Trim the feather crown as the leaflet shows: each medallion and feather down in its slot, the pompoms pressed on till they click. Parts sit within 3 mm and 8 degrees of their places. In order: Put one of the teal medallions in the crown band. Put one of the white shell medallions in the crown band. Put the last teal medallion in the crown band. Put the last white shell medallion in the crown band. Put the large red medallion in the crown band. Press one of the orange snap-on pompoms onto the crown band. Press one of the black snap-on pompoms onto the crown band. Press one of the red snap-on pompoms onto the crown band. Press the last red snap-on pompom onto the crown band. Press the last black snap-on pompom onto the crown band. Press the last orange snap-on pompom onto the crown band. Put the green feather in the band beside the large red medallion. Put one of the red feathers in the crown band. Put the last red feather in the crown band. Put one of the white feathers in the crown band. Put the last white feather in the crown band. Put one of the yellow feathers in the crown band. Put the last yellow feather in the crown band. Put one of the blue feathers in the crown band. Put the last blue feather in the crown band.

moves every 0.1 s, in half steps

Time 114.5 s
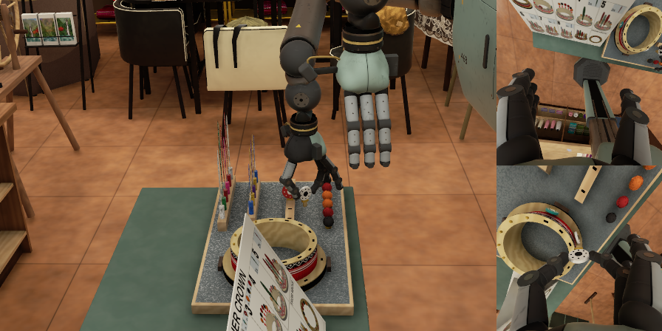C527 R522695594500600500585500552028t500476644i523578645m500521645r477578645e536593662 L539619503501600500495500600126t500576645i523426647m500426647r477426647e584537443

R496498396500480500500
R495500398500484500500
R495504402499490502500
R496508412e476508413
R496516421e484510422
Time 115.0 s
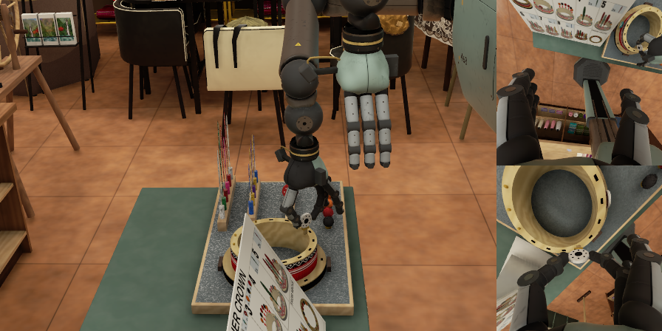C527 R520697568500600500579500561028t500476644i523578645m500521645r477578645e527595636 L539619502501600500495500600126t500576645i523426647m500426647r477426647e584537443

R496522435
R498530447
R500540462
R500540478
R500540491
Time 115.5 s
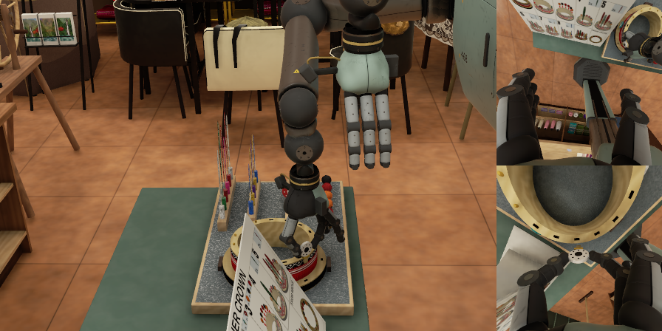C527 R520706556500600500579500561028t500476644i523578645m500521645r477578645e525601621 L539619502501600500495500600126t500576645i523426647m500426647r477426647e584536443

R500528500
R502512501
hold
hold
hold
hold
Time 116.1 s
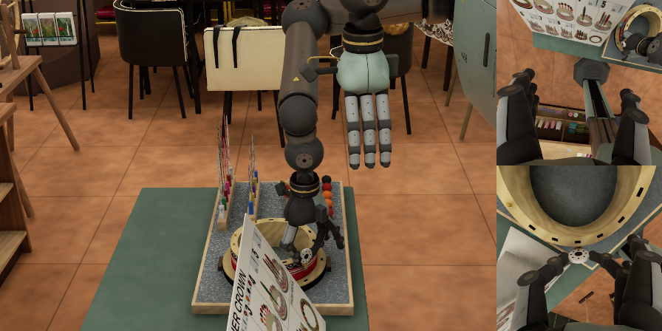C527 R520709556500600500579500561028t500476644i523578645m500521645r477578645e526604621 L539619502501600500495500600126t500576645i523426647m500426647r477426647e584536443

R502510501
R502522501499500497500
R504524502
R503520504
R502514501
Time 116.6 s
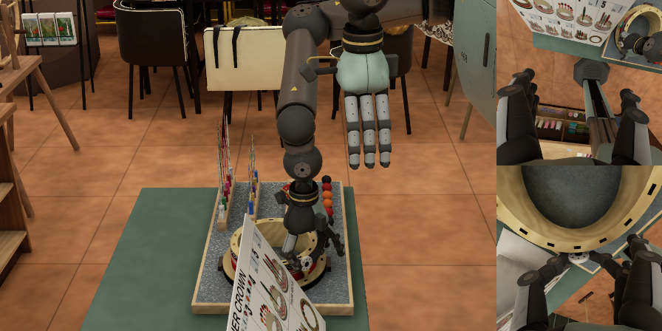C527 R520715556501600500579499561028t500476644i523578645m500521645r477578645e526607620 L539619502501600500495500600126t500576645i523426647m500426647r477426647e584536443

R502510501
R502508501
R501508503
R501508503
R503506504
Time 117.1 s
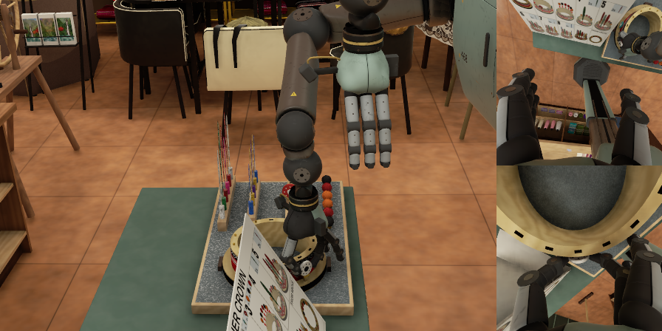C527 R520718556501600500579499561028t500476644i523578645m500521645r477578645e526609619 L539619502501600500495500600126t500576645i523426647m500426647r477426647e584536443

hold
R502500501
hold
hold
R501504503
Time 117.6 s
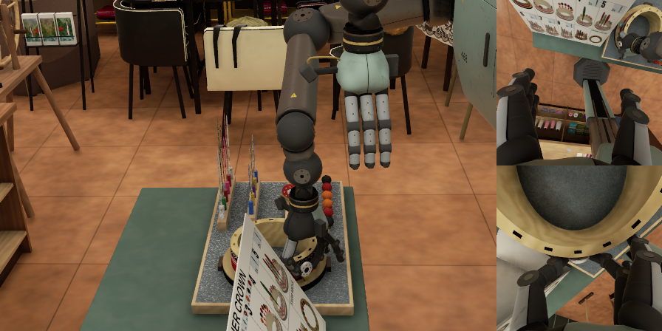C527 R520718556501600500579499561028t500476644i523578645m500521645r477578645e526609619 L539619502501600500495500600126t500576645i523426647m500426647r477426647e584536443

R501508503
R504510502
R504508502
hold
R501500503
hold
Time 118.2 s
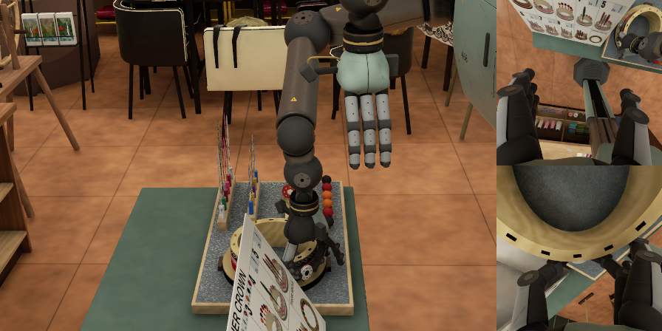C527 R520720556501600500579499561028t500476644i523578645m500521645r477578645e527610619 L539619502501600500495500600126t500576645i523426647m500426647r477426647e584536443

hold
Rt500512496m500484495
Rt500504499m500494499
Rt500499500m500500501
R502498501m500500499
Rt500499500m500500499
Rt500499500m500500499
Rt500497500m500502500
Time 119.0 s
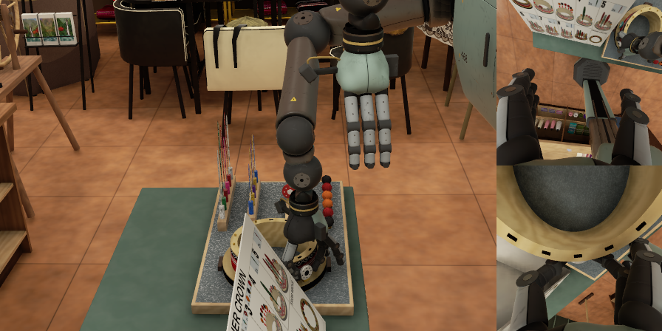C527 R520720556501600500579499561032t500474644i523578645m500524646r477578645e527610619 L539619502501600500495500600126t500576645i523426647m500426647r477426647e584536443

Rt500494500i500508496m500506500r500508496
Ri500514492m500507501r500514492
Ri500516491m500505501r500516491
Ri500513491r500513491
Ri500511492r500511492
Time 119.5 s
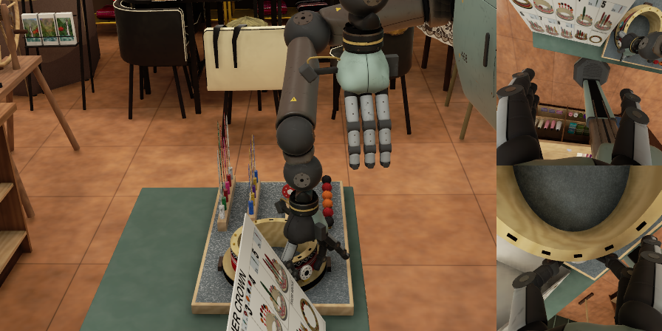C527 R520720556501600500579499561044t500468644i523596635m500530647r477596635e527610619 L539619502501600500495500600126t500576645i523426647m500426647r477426647e584536443

Rt500499501i500504496r500504496
Ri500507494r500507494
Ri500504496r500504496
R501496503t500498500m500502500
R501474503t500495500i500503497m500506500r500503497
R503450504t500492500i500502498m500509500r500502498
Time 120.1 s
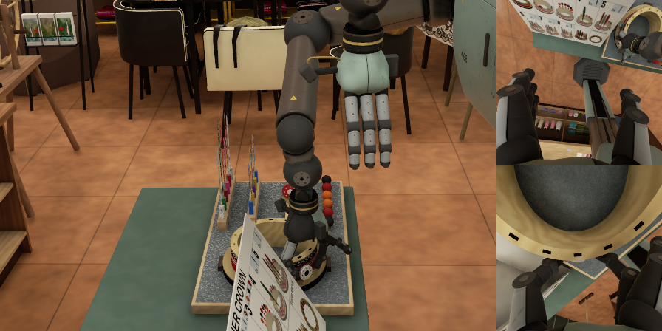C527 R520718556501600500579499561049t500466645i523601630m500532647r477601630e526609619 L539619502501600500495500600126t500576645i523426647m500426647r477426647e584536443

R503440511t500490500m500510500
R504442518
R504450531
R504456545
R506466562t500499500
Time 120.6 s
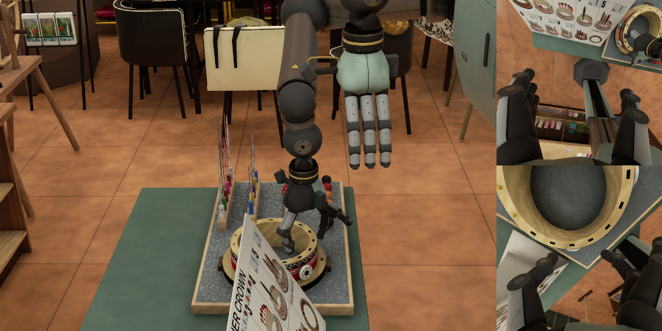C527 R520704562501600500579500561067t500457645i523602629m500542647r477602629e526600628 L539619502501600500495500600126t500576645i523426647m500426647r477426647e584536443

R507476573e509476565
R509484586502508496500e512478567
R508488597505520494500
R507494603506526492500
R506500609506530489500
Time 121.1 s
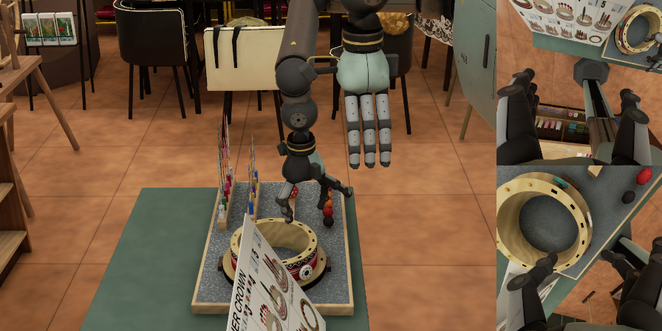C527 R521700586504600502586495550068t500457645i523602629m500542647r477602629e530595649 L539619502501600500495500600126t500576645i523426647m500426647r477426647e584537443

R504502613506532489500
R503504615506532489500
R498508612504532488500
R494510610504532488500
R489514607502532488500e531500548
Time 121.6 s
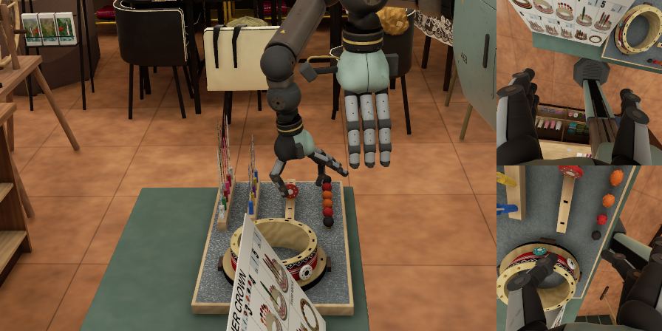C527 R521701617516599503596484522068t500457645i523602629m500542647r477602629e542596670 L539619503501600500495500600126t500576645i523426647m500426647r477426647e584537443

R483520606502532488500
R479522597501530489500
R481524589501528489500
R487526563502522492500
R492524537502514496500
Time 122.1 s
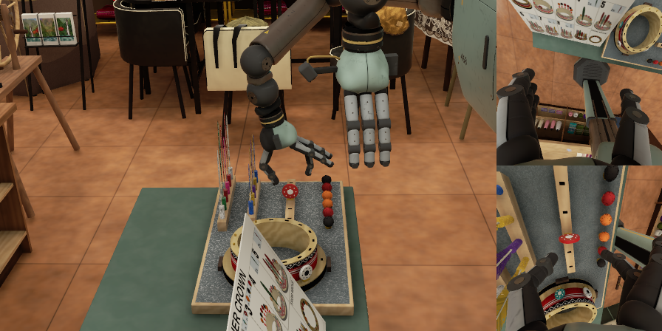C527 R516708642527596498596473496068t500457645i523602629m500542647r477602629e548598677 L539619503501600500495500600126t500576645i523426647m500426647r477426647e584537443

R496516516501506498500
R501504503500502500500
hold
hold
hold
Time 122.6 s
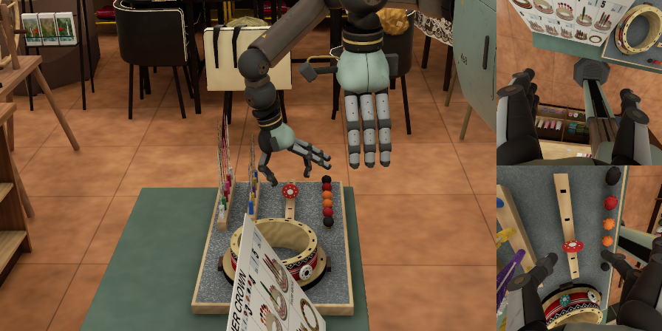C527 R516710644527596498596472493068t500457645i523602629m500542647r477602629e548600677 L539619503501600500495500600126t500576645i523426647m500426647r477426647e584537443

hold
R501498498
R500498496
hold
hold
hold
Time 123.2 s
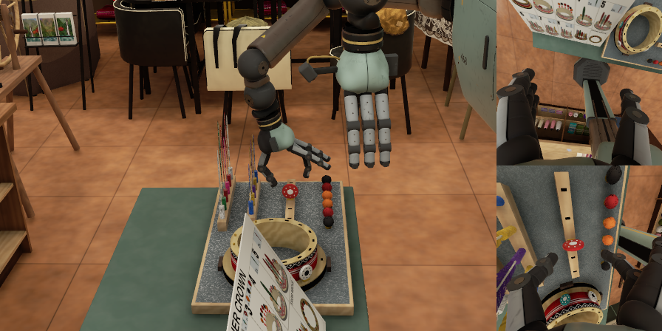C527 R515710643527596498596473493068t500457645i523602629m500542647r477602629e548600677 L539619503501600500495500600126t500576645i523426647m500426647r477426647e584537443

R503514504t500503500m500496500
R502530505t500507500m500493500
R503538504t500510500m500490500
R502534501t500512500m500489500
R503522499t500512500m500488500
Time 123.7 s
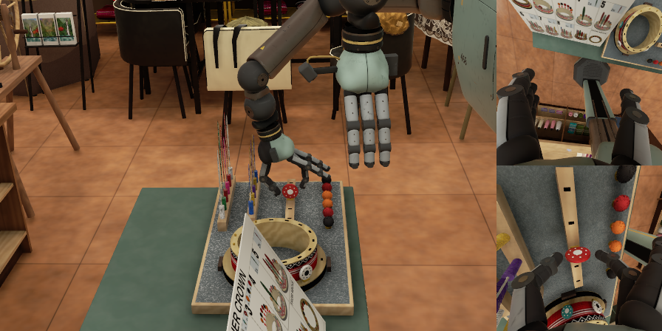C527 R515719644528596498596472493047t500466645i523602629m500531647r477602629e546604675 L539619503501600500495500600126t500576645i523426647m500426647r477426647e584537443

R502512501t500505500m500496500
Rt500506499i500499501m500492499r500499501
R503500499t500510497i500496503m500484495r500496503
Rt500516495i500494505m500475491r500494505
Rt500516495i500494505r500494505
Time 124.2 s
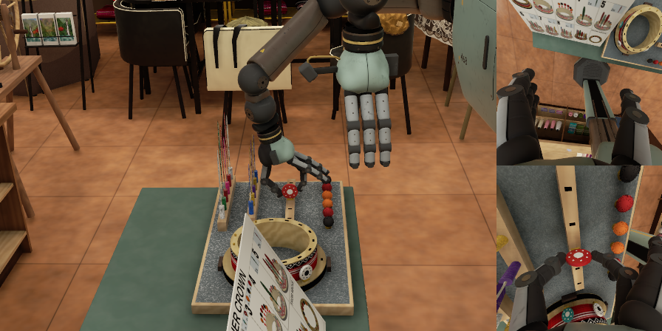C527 R515720644527596498596472493036t500471645i523599632m500525646r477599632e546605674 L539619503501600500495500600126t500576645i523426647m500426647r477426647e584537443

Rt500517495i500494505m500477492r500494505
Ri500493505r500493505
R503494499i500493504r500493504
R503478499500502500500i500493504r500493504
R502460496500504500500i500493504r500493504
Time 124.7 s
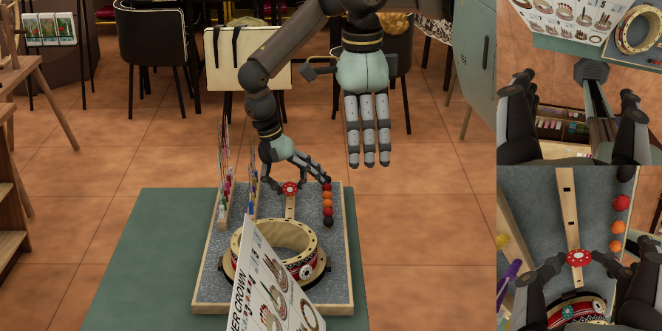C527 R515717644527596497596473492036t500472645i523588639m500525646r477588639e547604675 L539619503501600500495500600126t500576645i523426647m500426647r477426647e584537443

R507452483500514500500
R510452467500524500500i500494503r500494503e504482509
R513456450501532498500i500495503r500495503e503486504
R515460438501536498500e502488501
R517462432500538500500i500496502r500496502
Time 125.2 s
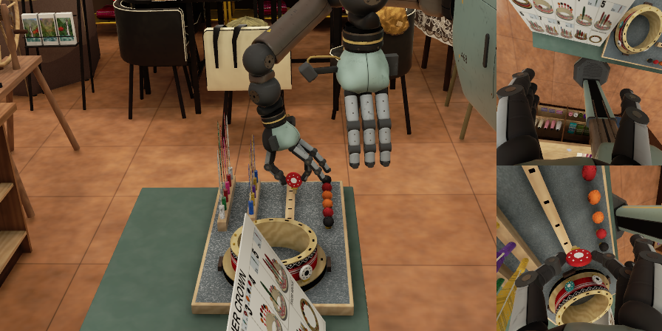C527 R518706634526596492591472470036t500472645i523581643m500525646r477581643e549599678 L539619503501600500495500600126t500576645i523426647m500426647r477426647e584536443

R516462431500538500500
R517466432501536498500
R518464431500536500500
R518462431500538500500
R517464432498538499500
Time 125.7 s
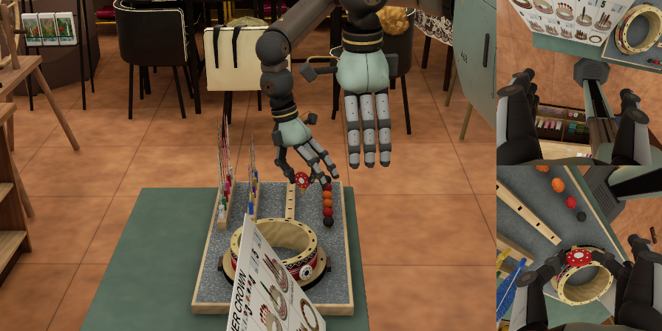C527 R522696615521596483575473440036t500472645i523579644m500525646r477579644e550599679 L539619503501600500495500600126t500576645i523426647m500426647r477426647e584536443

R516464430498538499500
R516464430500538500500
R516464430500538500500e485494485
R517468432500536500500e482492482
R517472432500534500500
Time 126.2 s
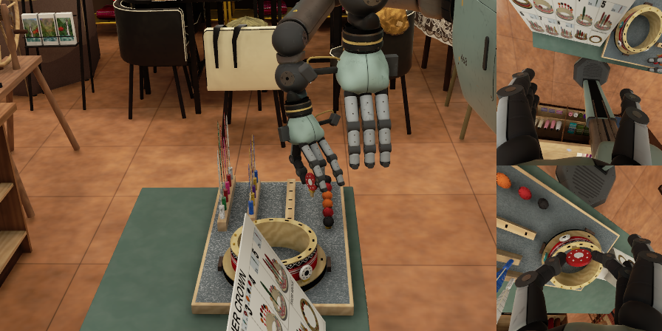C527 R526687596514596477549473417036t500472645i523579644m500525646r477579644e547598676 L539619503501600500495500600126t500576645i523426647m500426647r477426647e585537443

R516480434500534500500
R515498440500530500500
R514510447498528499500
R512526456498528499500
R510538464500526500500
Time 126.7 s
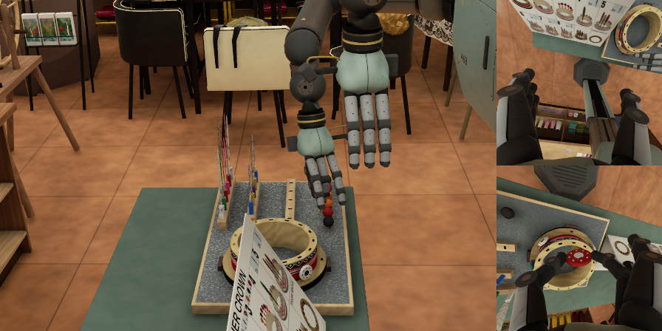C527 R529689579506596473521472406036t500472645i523579644m500525646r477579644e541602668 L539619503501600500495500600126t500576645i523426647m500426647r477426647e584537443

R509554473500528500500
R507564481500532500500
R506568489499534502500e504542488
R504568497499530502500
R504562502499518502500
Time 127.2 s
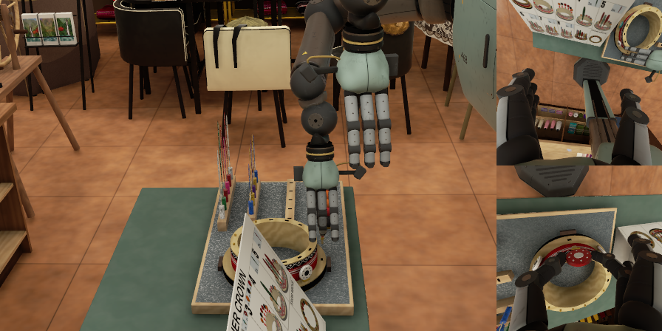C527 R530707575499596472494472404036t500472645i523579644m500525646r477579644e541613664 L539619503501600500495500600126t500576645i523426647m500426647r477426647e584536443

R504548500
R502524501
R502506501500500500500
hold
hold
R500506500504502502500
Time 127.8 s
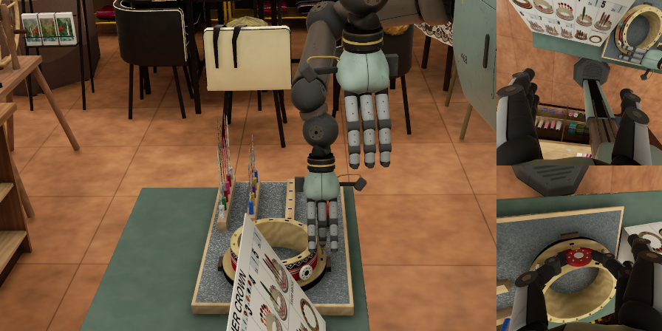C527 R530712575498596472493472404036t500472645i523579644m500525646r477579644e542617664 L539619503501600500495500600126t500576645i523426647m500426647r477426647e584537443

R499514502505502503500
R502516501504502502500
R502512501
R502510501
R502508501
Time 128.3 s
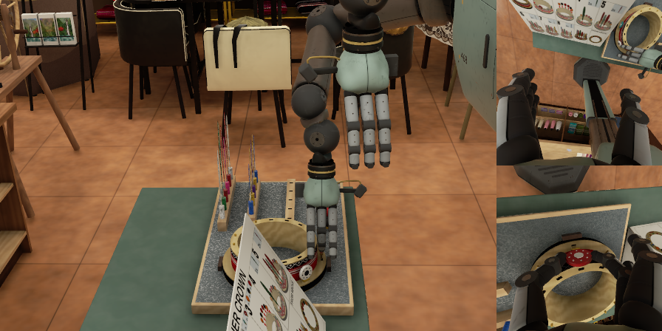C527 R530715576497597475492475404036t500472645i523579644m500525646r477579644e541619662 L539619502501600500495500600126t500576645i523426647m500426647r477426647e584536443

R503506499
R503506499
hold
hold
hold
